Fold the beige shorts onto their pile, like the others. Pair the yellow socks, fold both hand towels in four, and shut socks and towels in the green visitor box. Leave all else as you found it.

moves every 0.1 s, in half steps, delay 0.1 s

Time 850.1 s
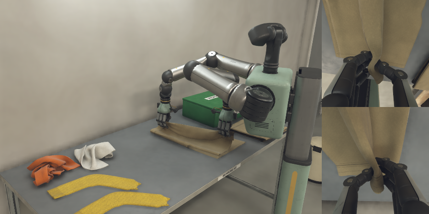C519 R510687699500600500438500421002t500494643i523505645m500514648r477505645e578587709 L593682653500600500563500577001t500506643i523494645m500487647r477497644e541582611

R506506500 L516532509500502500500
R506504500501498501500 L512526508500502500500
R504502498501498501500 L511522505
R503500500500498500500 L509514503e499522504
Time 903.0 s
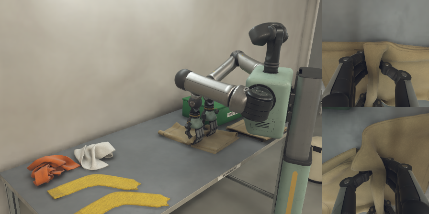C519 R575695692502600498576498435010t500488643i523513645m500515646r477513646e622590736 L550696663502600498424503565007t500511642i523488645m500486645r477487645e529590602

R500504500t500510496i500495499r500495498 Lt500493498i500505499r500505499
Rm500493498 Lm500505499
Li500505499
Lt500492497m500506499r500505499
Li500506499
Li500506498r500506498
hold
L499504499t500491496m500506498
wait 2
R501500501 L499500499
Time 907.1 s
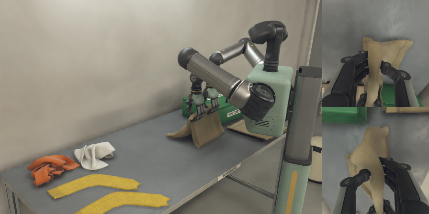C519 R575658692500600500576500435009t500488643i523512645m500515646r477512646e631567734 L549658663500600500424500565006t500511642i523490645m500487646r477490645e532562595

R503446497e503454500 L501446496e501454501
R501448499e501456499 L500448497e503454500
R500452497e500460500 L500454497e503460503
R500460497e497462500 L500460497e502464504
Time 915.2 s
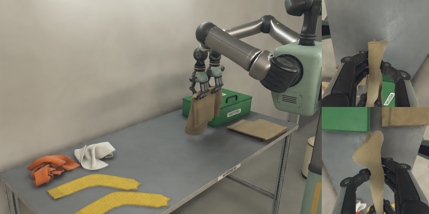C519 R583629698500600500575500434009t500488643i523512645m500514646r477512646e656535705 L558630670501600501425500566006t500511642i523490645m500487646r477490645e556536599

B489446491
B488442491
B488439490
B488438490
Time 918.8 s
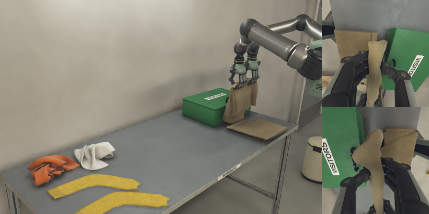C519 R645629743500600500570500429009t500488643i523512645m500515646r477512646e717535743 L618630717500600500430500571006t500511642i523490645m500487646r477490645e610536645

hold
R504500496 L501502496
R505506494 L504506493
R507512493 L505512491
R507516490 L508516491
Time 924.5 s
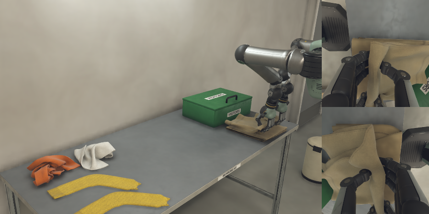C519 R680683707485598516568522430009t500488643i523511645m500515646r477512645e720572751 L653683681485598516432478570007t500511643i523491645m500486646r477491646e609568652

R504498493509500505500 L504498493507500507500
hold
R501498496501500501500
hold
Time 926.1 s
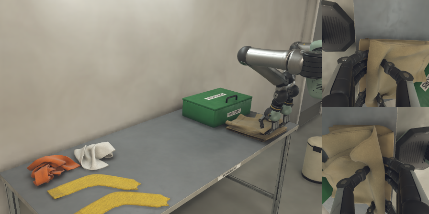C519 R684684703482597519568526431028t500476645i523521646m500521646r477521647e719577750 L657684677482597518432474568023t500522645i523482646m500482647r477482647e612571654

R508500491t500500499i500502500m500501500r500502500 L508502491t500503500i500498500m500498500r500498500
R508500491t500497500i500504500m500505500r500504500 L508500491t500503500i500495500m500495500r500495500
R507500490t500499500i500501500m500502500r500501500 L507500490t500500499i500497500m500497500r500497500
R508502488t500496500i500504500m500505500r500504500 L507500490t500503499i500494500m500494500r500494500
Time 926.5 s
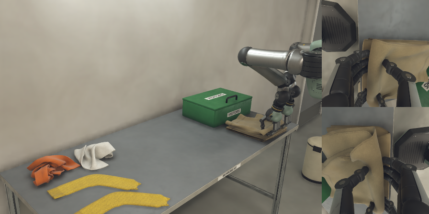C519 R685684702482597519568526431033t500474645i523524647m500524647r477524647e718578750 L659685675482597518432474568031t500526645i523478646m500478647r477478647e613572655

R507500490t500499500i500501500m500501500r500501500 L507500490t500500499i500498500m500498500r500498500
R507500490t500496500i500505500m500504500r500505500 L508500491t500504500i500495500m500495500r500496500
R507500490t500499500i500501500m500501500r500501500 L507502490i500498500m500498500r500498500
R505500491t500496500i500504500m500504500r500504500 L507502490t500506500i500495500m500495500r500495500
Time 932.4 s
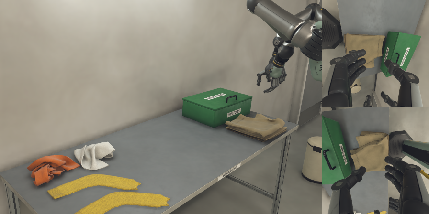C519 R675618716500600500570500428045t500468645i523531646m500531646r477531647e733519751 L646619681470591530437458565045t500532645i523469646m500469647r477469647e614506646

B529509477
R493502502499500499500 B538512471
B545514466
L497500500 B548515463
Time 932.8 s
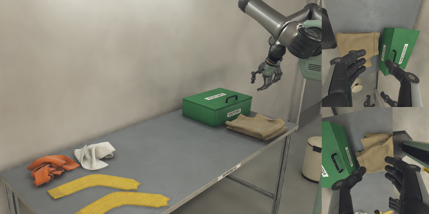C519 R668619728500600499564500423045t500468645i523531646m500531646r477531647e730519757 L637619695473591532442458570045t500532645i523469646m500469647r477469647e602507662

B550515461
B547515463
B542513466
R504496496 B534511473
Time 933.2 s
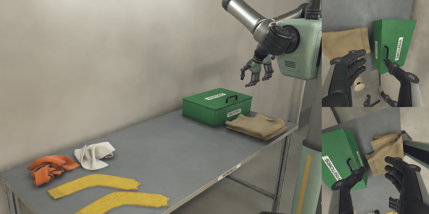C519 R662619743500600499555499416045t500468645i523531646m500531646r477531647e727519765 L627619714477591535451458576045t500532645i523469646m500469647r477469647e590506685

B525508480
B516505488
hold
hold
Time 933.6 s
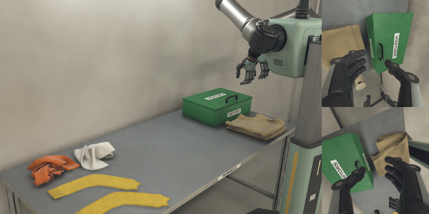C519 R661619749500600499551499414045t500468645i523531646m500531646r477531647e727519768 L625619722478591536454458578045t500532645i523469646m500469647r477469647e587506694

hold
hold
hold
hold
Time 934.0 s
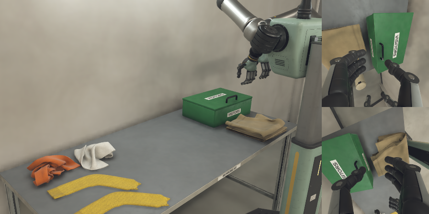C519 R662618748500600500551500414045t500468645i523531646m500531646r477531647e727519768 L626619721478591536454458578045t500532645i523469646m500469647r477469647e587506694

hold
hold
hold
R497500497 L498498496501498501500t500501500i500499500m500499500
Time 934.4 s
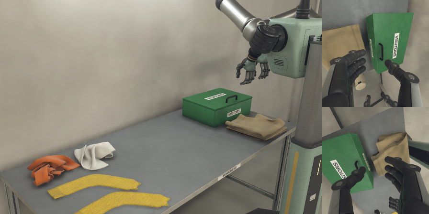C519 R661619749500600499551499414045t500468645i523531646m500531646r477531647e726519768 L625619721478591536454458578045t500532645i523469646m500469647r477469647e586506694

R490506499500498500500 L493498496503498503500r500499500
R482512502500496500500 L486496500506496503500
R475518504500494500500r500499500 L480496501506496503500t500501500i500499500m500499500
R466522504 L475494501506496503500t500501500r500499500
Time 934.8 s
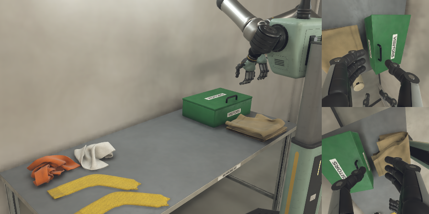C519 R658621749500600499554499416045t500468645i523531646m500531646r477531647e723521769 L623618722475589538453455575046t500533645i523469646m500469647r477469647e587506694

R461526504501496499500 L470492500506494505500t500502500i500499500m500499500r500499500
R456530506503494500500 L466492498506494505500
R455534507501494501500 L465492500507494504500i500499500m500499500r500498500
R452536507501494501500 L462490503507494504500i500499500m500499500r500499500e495480485
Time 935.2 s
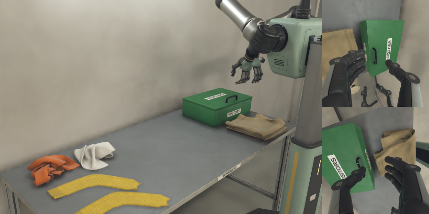C519 R648628751500600499557499418045t500468645i523531646m500531646r477530647e712525770 L615617722471586541451450571048t500534645i523468646m500468647r477468647e584505692

R449536507501494501500 L462490503509494505500t500501500r500499500e509468484
R448536509501494501500 L462490503509494505500i500499500m500499500r500499500e502478486
R448536509500494500500 L463490501506494505500t500502500i500498500m500498500e488492489
R451536509500494500500m500499500 L462490503506494505500r500499500e483496489
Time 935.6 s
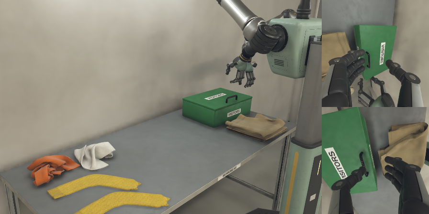C519 R637636753500600499561499420045t500468645i523530646m500531646r477530647e701530768 L607615723466583544450444566050t500535645i523467646m500467647r477467647e585500689

R452536507501494501500 L462492503507494504500r500498500
R455532507501494501500 L465492503507494504500
R461528507501494501500 L470492500506494505500t500501500i500499500m500499500
R468522505501494501500 L476494499506496505500
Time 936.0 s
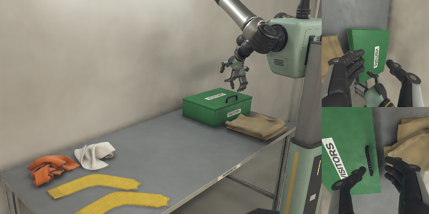C519 R627644755500600500564499423044t500468645i523530646m500530646r477530647e691535766 L599614724461580546449440561052t500536645i523466646m500466646r477466647e583499687

R476518502501496501500 L483494501507496504500t500502500i500499500m500499500r500499500
R484512502501498501500 L487494499504496504500i500499500m500499500
R490508502501498501500 L493496499503496503500
R496504499500498500500 L499498499
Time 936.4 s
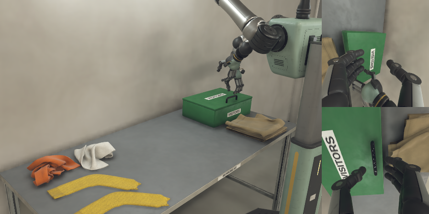C519 R623647756500600500566500425044t500468645i523530646m500530646r477530647e687538765 L596613725458577548449436558054t500537645i523465646m500465646r477465647e583499687

L500500497501500501500
R501498499
L503498497
hold
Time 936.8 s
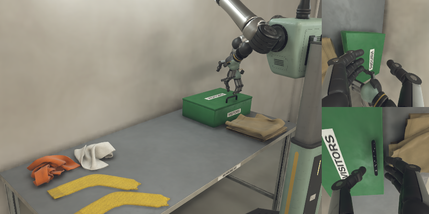C519 R622647756500600500566500425044t500468645i523530646m500530646r477530647e687538765 L595613725457576548449435557055t500537645i523465646m500465646r477465647e583500688

hold
hold
R503498500 L504498498
hold
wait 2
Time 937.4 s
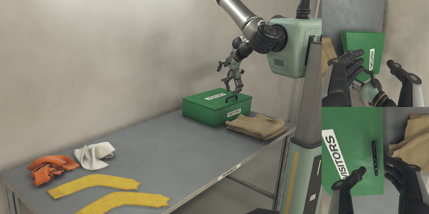C519 R623647756500600500566500425044t500468645i523530646m500530646r477530647e687538765 L596612725457576548449436557055t500537645i523465646m500465646r477465647e584499688

R503500497t500501500r500499500
R503504497t500505500i500498500m500498500r500497500
R503508497t500501500i500499500m500499500r500499500
R500510497
R500510497r500501500
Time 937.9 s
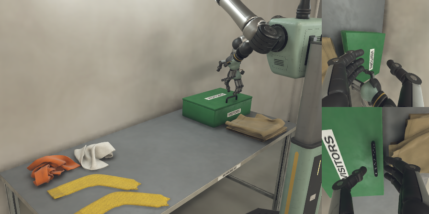C519 R623649756500600500566500425041t500470645i523530646m500529646r477528647e687539765 L596612725457576548449435557055t500537645i523465646m500465646r477465647e584499688

R501510499
R503510497i500499500
R503510497
R501510496
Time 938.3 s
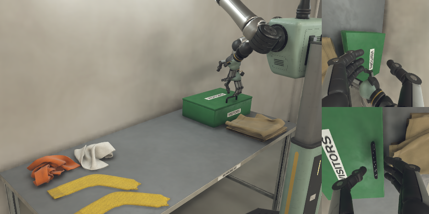C519 R623651756500600500566500425042t500469645i523529646m500529646r477529647e686541765 L596612725457576548449436557055t500537645i523465646m500465646r477465647e584499688

R500510497
R501508499
R503508497
R503510497
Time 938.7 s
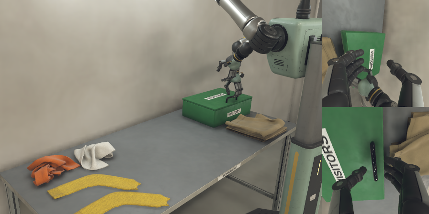C519 R623654756500600500566500425042t500469645i523529646m500529646r477529647e686542765 L596612725457576548449436557055t500537645i523465646m500465646r477465647e584499688

R501510499
R501510499
R503510497
R503510497
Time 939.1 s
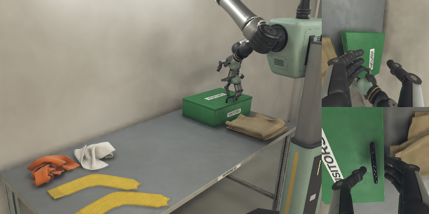C519 R623656756500600500566500425042t500469645i523529646m500529646r477529647e686544764 L596612725457576548449435557055t500537645i523465646m500465646r477465647e584499688

R503510497r500499500
R501510499t500501500m500499500e491502497
R501510499
R500508497
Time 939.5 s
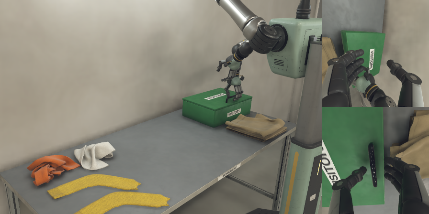C519 R623659756500600500566500425042t500470645i523529646m500529646r477529647e685545764 L596612725457576548449435557055t500537645i523465646m500465646r477465647e584499688

R503510497
R503508497
R503508497
R501508499
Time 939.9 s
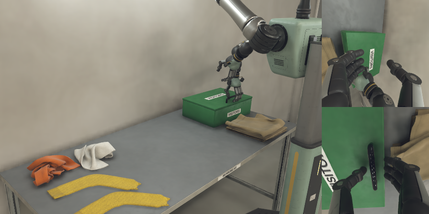C519 R624661756500600500566500425041t500470645i523529646m500528646r477528647e684546764 L596612725457576548449435557055t500537645i523465646m500465646r477465647e584499688

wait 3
Rt500502500i500497500m500498500r500497500
Ri500499500m500499500r500498500
Rt500500501r500499500
Rt500501500r500499500
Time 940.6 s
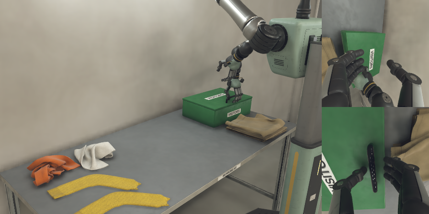C519 R624662756500600500566500425038t500472645i523527646m500527646r477526647e684547764 L596612725457576548449435557055t500537645i523465646m500465646r477465647e584499688

Rt500504499i500497500m500498500r500497499
Rt500503500i500498500r500497500
Rt500501500i500499500m500499500r500499500
Rt500505499i500498500m500497500r500497500
Rt500502500m500498500r500499500
Rt500503500m500499500
Rt500499500i500500501
Rt500501500i500499500m500499500r500499500
Rt500504499i500497500m500497500r500497500
Rt500502500m500498500r500498500
Rt500501500i500499500m500500501r500499500
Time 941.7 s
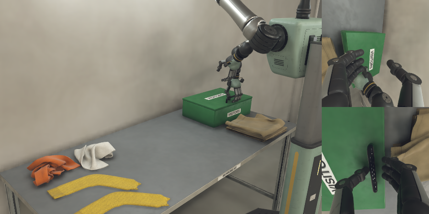C519 R624662756500600500566500425027t500478644i523522647m500522646r477521646e684547764 L596612725457576548449435557055t500537645i523465646m500465646r477465647e584499688

Rt500505499i500497499m500498499r500497499
Rt500501501i500498500m500498500r500498500
Rt500499500i500499500m500499500r500501500
Rt500502500i500498500m500498500r500499500
Rt500501500m500499500r500499500
Rt500501500i500499500r500500501
Rt500505498i500497499m500497499r500497499
Rt500500501i500499500m500498500r500499500
Rt500502500m500499500
Rt500505499i500497500m500498500r500497500
Rt500499501i500500501m500499501r500500501
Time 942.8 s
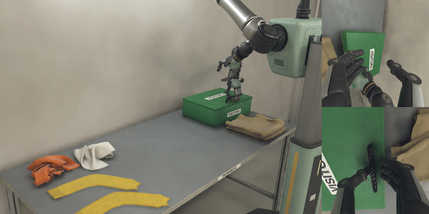C519 R624662756500600500566500425019t500482644i523518646m500519646r477518646e684547764 L596612725457576548449435557055t500537645i523465646m500465646r477465647e584499688

Rt500502500i500499500m500499500r500499500
Rt500498501m500501500
Rm500499500
Rt500504499i500498500m500497500r500498500
Rt500509497i500495499m500495499r500495499
Rt500500501i500500501m500500501r500500501
Rt500500501i500498500m500498500r500498500
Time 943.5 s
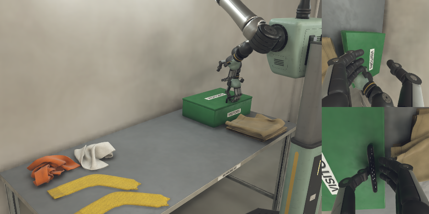C519 R624662756500600500566500425011t500487643i523515646m500515646r477515646e684547764 L596612725457576548449435557055t500537645i523465646m500465646r477465647e584499688

Rt500498501i500500501m500499500r500500501
Rt500499501m500499500
Rt500501500m500499500r500499500
Rt500505498i500497499m500497499r500497499
Rt500502500i500497500m500498500r500497500
Rt500501500i500499500m500499500r500499500
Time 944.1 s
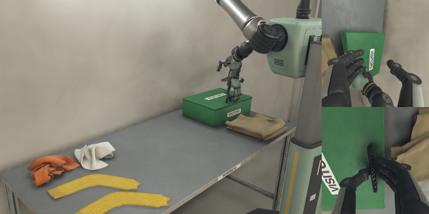C519 R624662756500600500566500425009t500487644i523513647m500513646r477513646e684547764 L596612725457576548449435557055t500537645i523465646m500465646r477465647e584499688

Rt500504499i500497499m500498499r500498499
Rt500500501i500498500m500499500r500498500
Rt500501500r500499500
Rt500505498i500497499m500497499r500497499
Rt500500501i500499500m500499500r500499500
Rt500502500i500497500m500496500r500497500
Rt500497501i500496501m500497501r500497501
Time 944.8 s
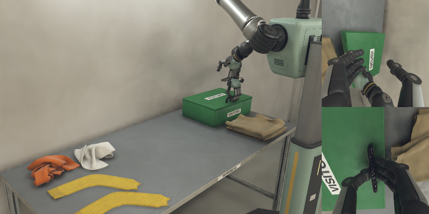C519 R623662756500600500566500425004t500489644i523509646m500510646r477510646e684547764 L596612725457576548449436557055t500537645i523465646m500465646r477465647e584499688

Rm500497501r500496501
Ri500496500m500496500r500495500
Rt500501500i500499500m500499500r500499500
Rt500506498i500498499m500498499r500498499
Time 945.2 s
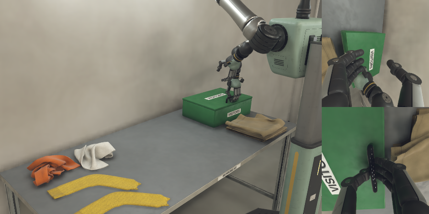C519 R624662756500600500566500425002t500487645i523505647m500507646r477505647e684547764 L596612725457576548449435557055t500537645i523465646m500465646r477465647e584499688

Rt500511496i500496498m500497498r500497498
Rt500513495i500494497m500495498r500495497
Rm500495498
Rr500497499
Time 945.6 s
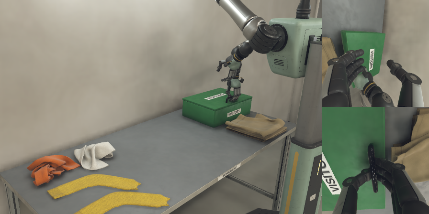C519 R623662756500600500566500425000t500493643i523501644m500507646r477502644e684547764 L596613725457576548449436557055t500537645i523465646m500465646r477465647e584499688

Rt500508497
Rt500501500i500503502m500498500r500503502
Rt500499500i500504502m500499500r500504502
Rt500500499r500503501
R503494497500498500500t500506497i500499499m500496498r500499499
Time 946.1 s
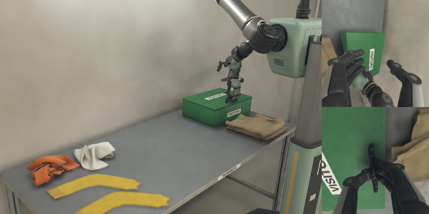C519 R623662756500600500566500425000t500491644i523503646m500507647r477504646e684547764 L596612725457576548449435557055t500537645i523465646m500465646r477465647e584499688

R501490499t500511495i500496498m500493497r500496498
R499488499
R499486499
R499484499
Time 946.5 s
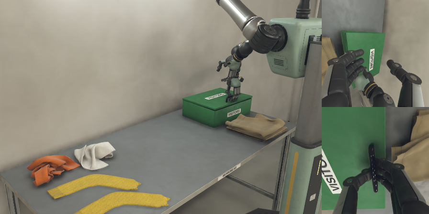C519 R623660756500600500567499426000t500493643i523499644m500506646r477500644e684546764 L596613725457576548449436557055t500537645i523465646m500465646r477465647e584499688

R499484499500500500500t500506497i500500501m500496498r500501500
R499484499t500499500i500504502m500499500r500504502
R499484499m500499500
R499484501499500499500t500502499i500502501m500498499r500502501
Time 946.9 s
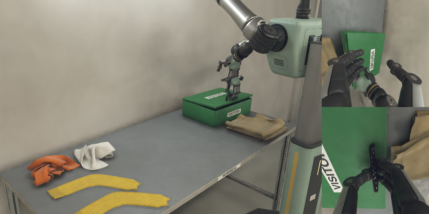C519 R623658757500600499567499426000t500491644i523501645m500507647r477503645e684544764 L596612725457576548449435557055t500537645i523465646m500465646r477465647e584499688

R499486501t500508496i500498499m500495498r500498499
R499486501t500511495i500496498m500494497r500496498
R500486500499500499500t500511495i500495498
R499484499m500494497
